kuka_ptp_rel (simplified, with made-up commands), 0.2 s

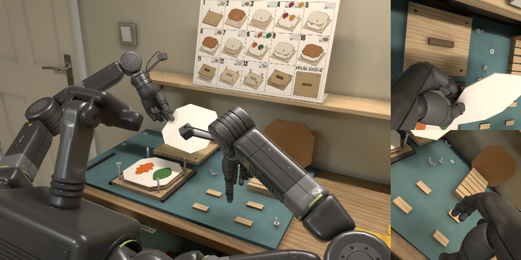R joints 150 68 -78 129 100 -94 54, 433 -235 126, 0 0 -100, 99 17 0, 62, tips 15 8 125, 24 86 126, 6 86 126, -10 40 66, -21 39 59. L joints 135 28 -82 60 126 -91 84, 628 67 182, -42 -80 -42, -61 -9 79, 0, tips 16 -41 124, 23 -53 125, 8 -52 125, -10 -42 56, -22 -42 51. Torso joints 56. Base. Camera -238 -512 578, 80 46 -39, 49 -87 -1

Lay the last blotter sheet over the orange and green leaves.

R: GRIP(62.7)
L: PTP_REL {A1 -0.12, A2 2.04, A3 -1.01, A4 1.10, A5 3.85, A6 -6.68, A7 5.90}
